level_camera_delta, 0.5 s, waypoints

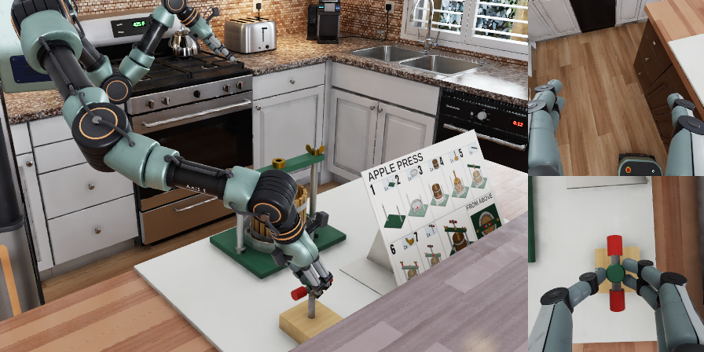R 90 620 867, 32 91 26, 63 0 -78, 18, tips 0 -20 146, 12 16 147, -12 15 147. L -126 380 1782, 62 74 26, 36 3 -93, 126, tips 0 75 145, 12 -74 147, -12 -74 147. Base. Camera 746, 0 42 91, 100 0 0

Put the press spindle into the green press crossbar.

R500482500499499501483t500511496i500493497m500493497 L500500500i500500500m500500500 B500500500
